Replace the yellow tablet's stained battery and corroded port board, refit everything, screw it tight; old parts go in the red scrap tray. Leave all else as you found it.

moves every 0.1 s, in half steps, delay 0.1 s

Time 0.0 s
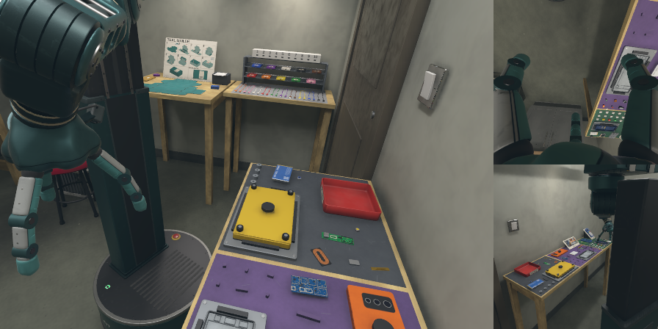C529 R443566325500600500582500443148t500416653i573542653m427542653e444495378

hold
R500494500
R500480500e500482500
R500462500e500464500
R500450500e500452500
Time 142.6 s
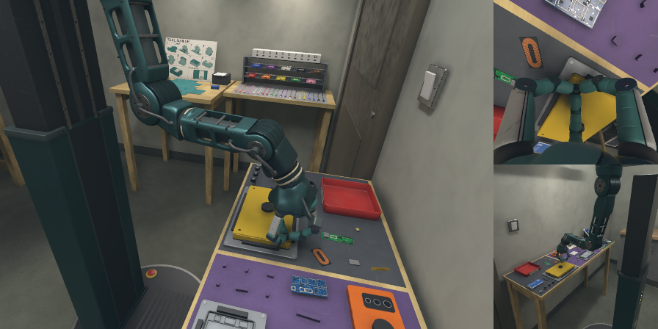C529 R528610364500600500402500521011t500487635i512507636m488507636e452545398

R500500500500478500500
R500500500500440500500t500505497m510494493
R500500500500410500500i490494493
R500500500500394500500t500506496i489494492m512494492
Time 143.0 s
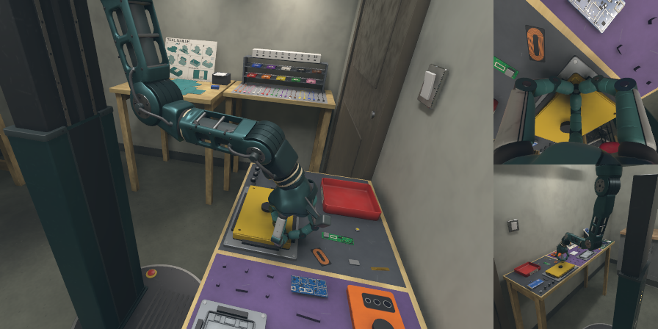C529 R528610365500600500401500485011t500487635i512507636m488507636e454545395

R500500500500386500500t500507495i487493491m513493490
R500500498500382500500
R500500498500382500500
R502500498500382500500
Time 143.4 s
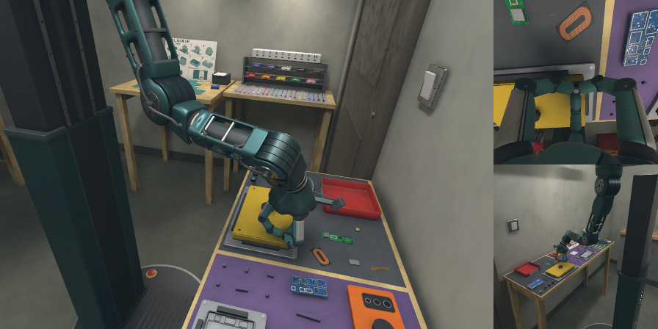C529 R528610365500600500444500417011t500487635i512507636m488507636e465540387

R502500498500384500500
R502500498500384500500
R502500498500384500500
R502500498500384502500
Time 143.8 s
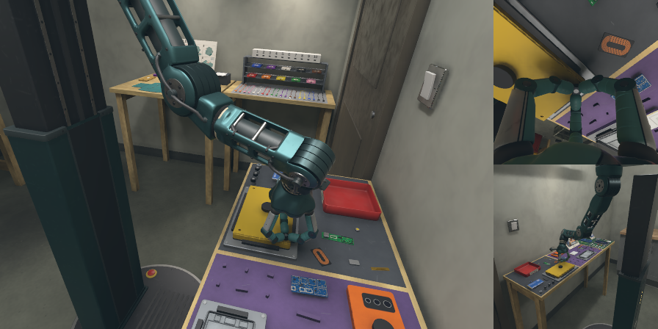C529 R528610365501600501534500406011t500487635i512507636m488507636e479531380

R502500500498382502500
R502500500498382500500
R502500500498382500500
R502500500498382500500
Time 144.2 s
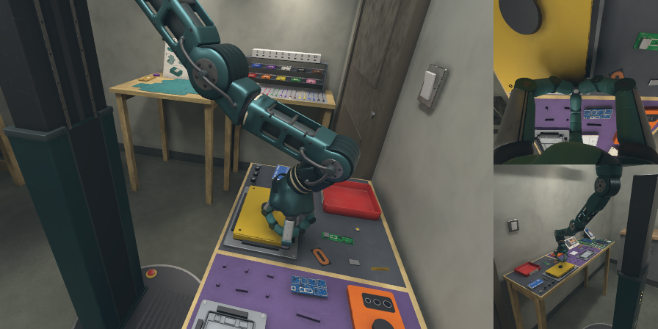C529 R528610365500600501588500452011t500487635i512507636m488507636e490523381

R502500500498382500500
R502500500498382498500
R502500500498382498500
R502500500498382498500
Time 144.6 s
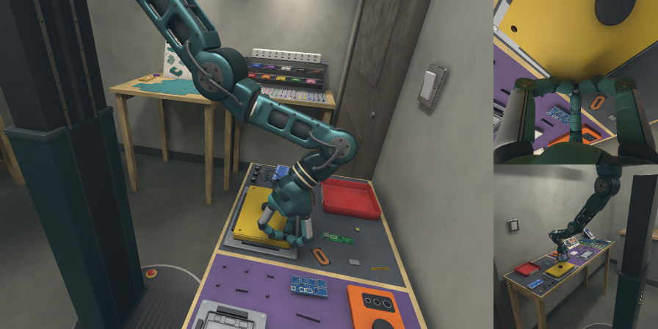C529 R528610364500600502594499533011t500487635i512507636m488507636e486529389

R502500500496382499500
R502500502496382499500
R500500502498382498500
R500500502498380498500
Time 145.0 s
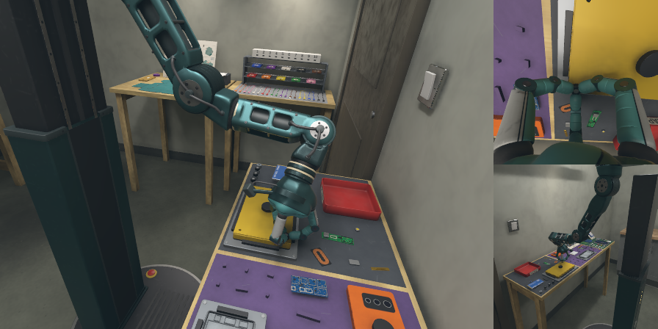C529 R528610364499600501539499592010t500487635i512507636m488507636e473538397

R500500502497380497500
R500500502497382497500
R500500502499384496500
R500500500500390498500
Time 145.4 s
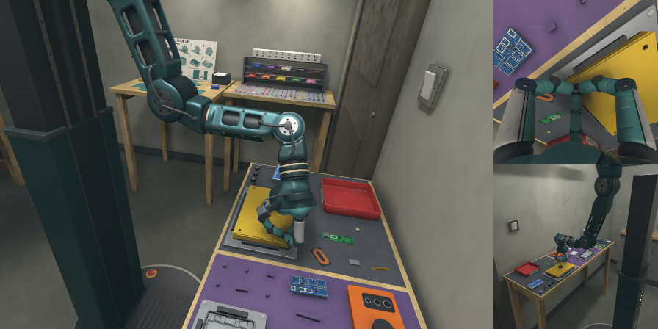C529 R528610364499600501449498586010t500487635i512507636m488507636e459544399

R500500500500400498500
R500500500497432497500
hold
hold
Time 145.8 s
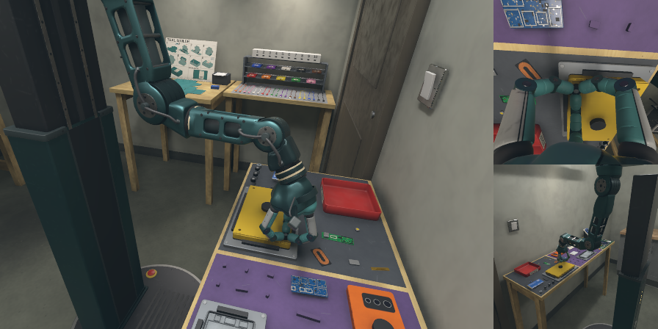C529 R528610364499600500420500560010t500487635i512507636m488507636e453545399

hold
R500500500500506498500t500504497i492496494m509496494
R500500500500514498500t500501499i498499499m502499499
R500500500500532500500t500499500i501500500m499500500
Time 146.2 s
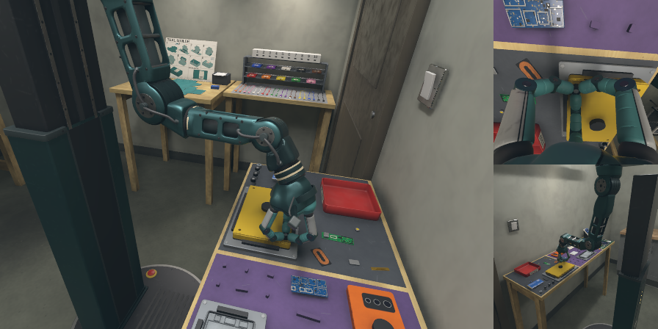C529 R528610364500600500423500563011t500487635i512507636m488507636e453545400

R500500500500550500500t500498500i501501500m499501500
R500500500500576500500t500498500i502501500m498501500
R500500502500598500500t500497500i502501500m498501500
R502500500500610500500t500495500i504503500m495503500
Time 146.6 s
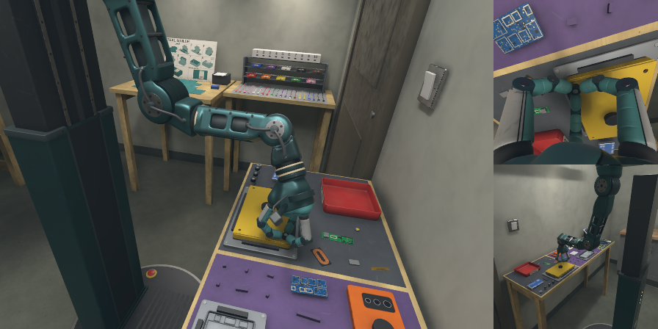C529 R528610365500600500473500596017t500483636i515508637m485509637e459544400

R504500499500612500500t500495500m496502500
R504500499500612500500
R502498500500612500500t500499501
R502498500500612500500
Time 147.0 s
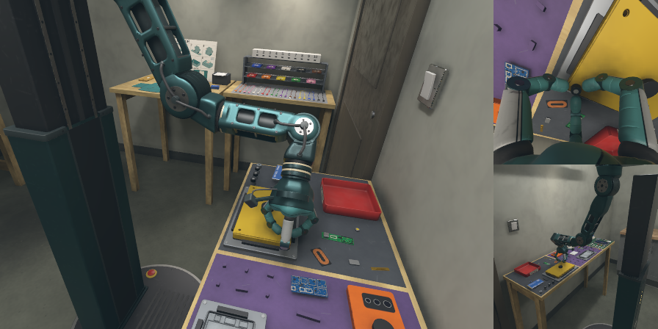C529 R528610365501600500551499586025t500479636i518510637m482511637e472539397

R500498500500612502500
R500500500500612502500
R500500500500610502500
R502500498500610500500
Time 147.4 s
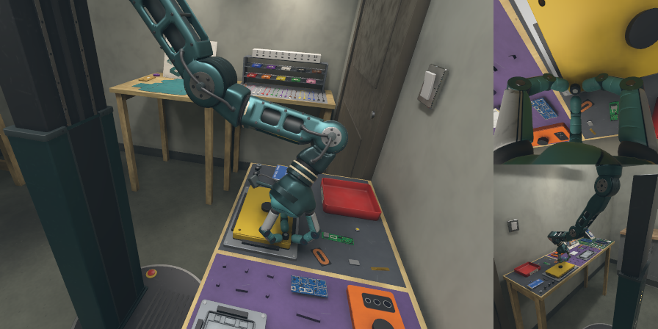C529 R528610365500600500594500533025t500479637i518510637m482511637e486529390

R502498498500610500500
R500498498500612500500
R498498498500612500500
R498500498502610500500
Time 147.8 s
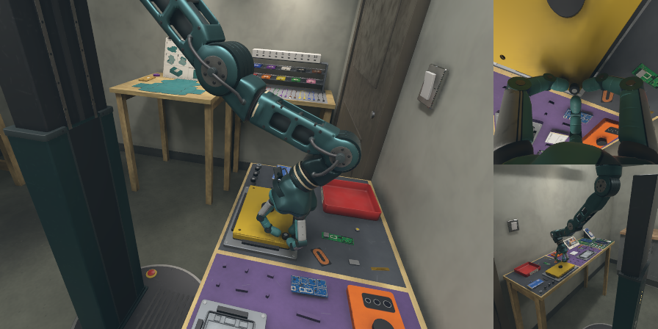C529 R528610364500600499589500455025t500479637i518510637m482511637e490523382

R500500498502610500500
R500500500500612500500
R498502500500612500500
R498502500500610498500
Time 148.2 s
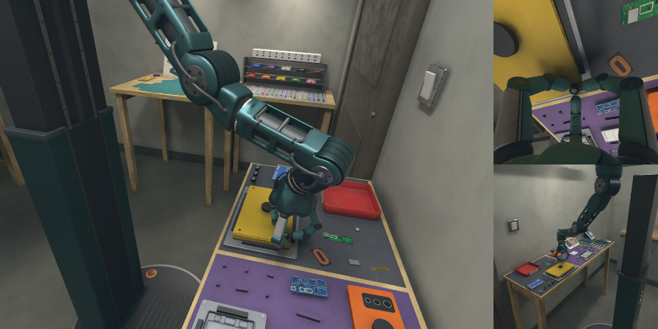C529 R528610364500600500521500402025t500479637i518510637m482511637e481529380

R498500500500610498500
R498500502500610500500
R498500502502612500500
R498500500500612500500
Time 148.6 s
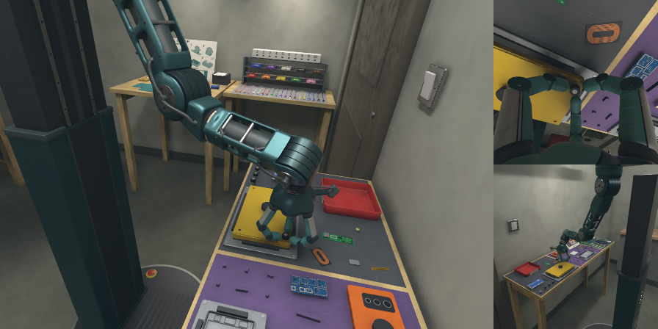C529 R528610364500600500453500412025t500479637i518510637m482511637e467539385

R498500500500610500500
R498500502500610498500
R500502502500610498500
R500502500500606500500
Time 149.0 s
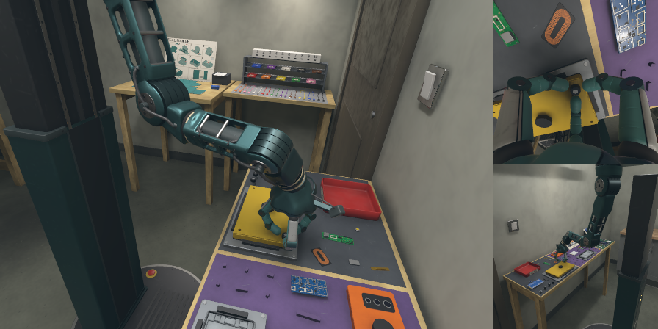C529 R528610364500600500402500482025t500479637i518510637m482511637e456544394

R500500500500598500500
R502498502498568498500
R502500502498530498500
R500500502500508500500
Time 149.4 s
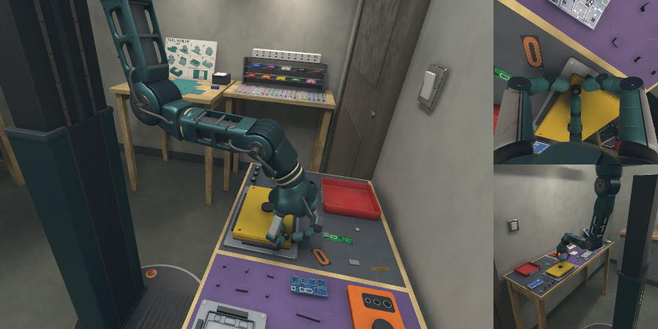C529 R528610364500600500402500521025t500479637i518510637m482511637e452545398

hold
R500500500
Rt500502500i499499500m501499500
Rt500506500i496497500m505497500
hold
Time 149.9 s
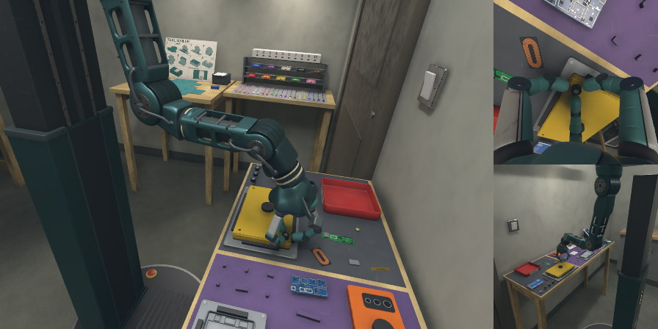C529 R528610364500600500402500521023t500480637i517510637m482510637e452545398

Rt500505500i496497500m505497500
Rt500504500i495497500m505497500
Rt500504500i498499500m501500500
Rt500501498i497498497m504498497
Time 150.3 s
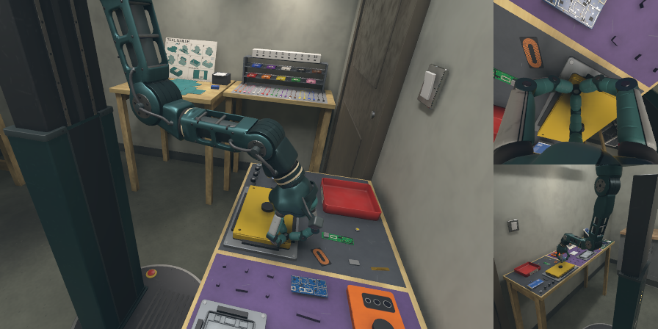C529 R528610364500600500402500521013t500487637i513508638m487508638e452545398

Rt500504495i492495493m509495493
R500502500500498500500t500507494i489494491m512493491
R498500500500472500500t500505496i491495494m509495493
R498498500500432500500
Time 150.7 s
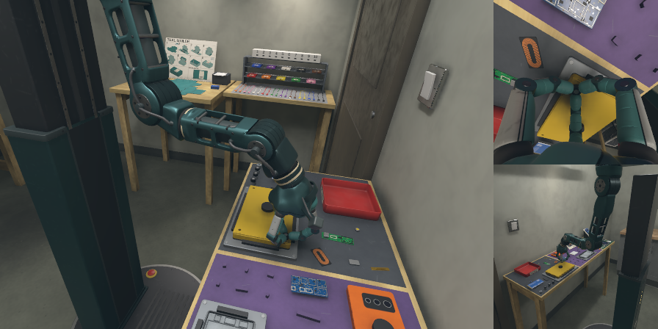C529 R528610364500600500402500519011t500487635i512507636m488507636e453545398

R500500500500404500500t500505497i491495494m509495493
R500500500500390500500t500507496i490494493m510494492
R500498498502386500500t500507495i489494491m512493491
R500500498502382500500t500508495i488493491
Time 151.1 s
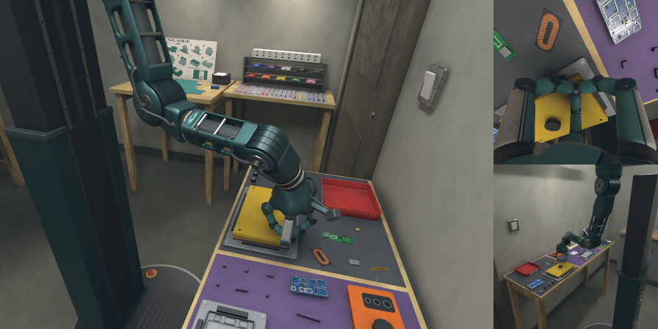C529 R528610365500600499412499453011t500487635i512507636m488507636e459543391

R500500498502382500500
R500498498500382500500
R502498498500384502500
R502498498500384502500
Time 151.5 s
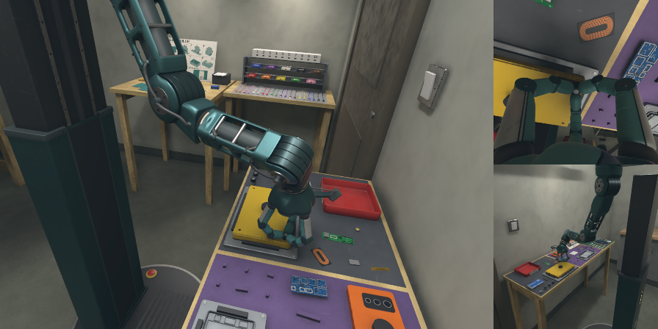C529 R528610365501600499477499403011t500487635i512507636m488507636e472535382

R502498498500384502500
R502498500500384502500
R502498500500382500500
R502498500500382500500
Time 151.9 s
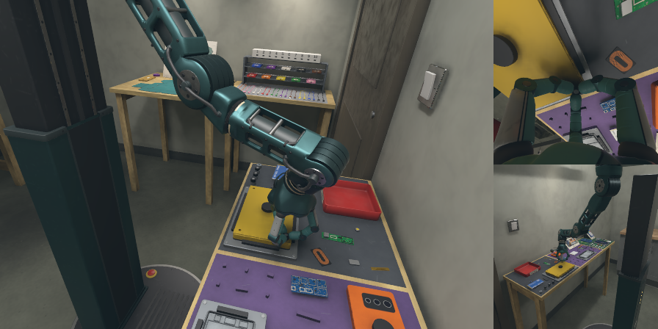C529 R528610365500600500556500417011t500487636i512507636m488507636e486526379

R502498500498382500500
R502498500498382502500
R502500500498382500500
R502500500498382500500
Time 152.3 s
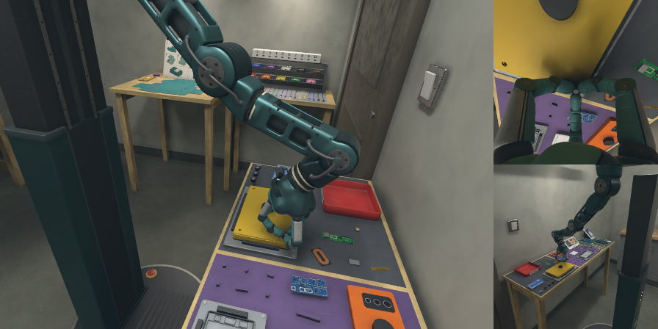C529 R528610364500600501599500487011t500487636i512507636m488507636e489525385

R502498500498382498500
R502500502498382500500
R502500502498382498500
R502500502498382498500
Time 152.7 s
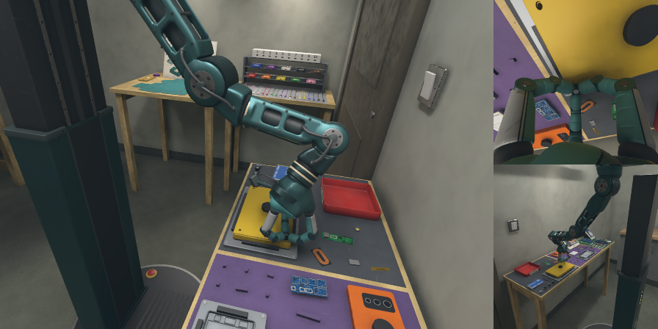C529 R528610364500600502569499572011t500487636i512507636m488507636e479535394

R502500500498382498500
R500500500498382498500
R500500502498382498500
R500500502498382498500
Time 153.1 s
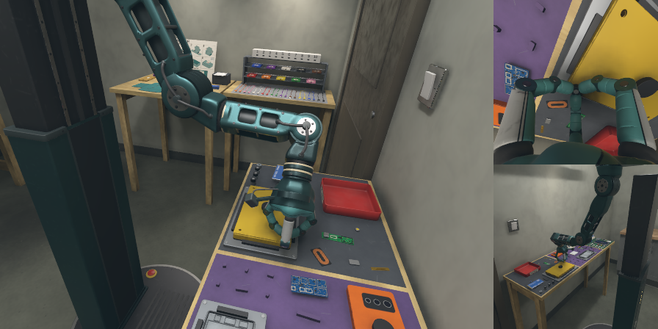C529 R528610364499600501503499600011t500487636i512507636m488507636e464542399

R500500502499386496500
R500500502499394496500
R500500500500406498500
R500500500500440498500
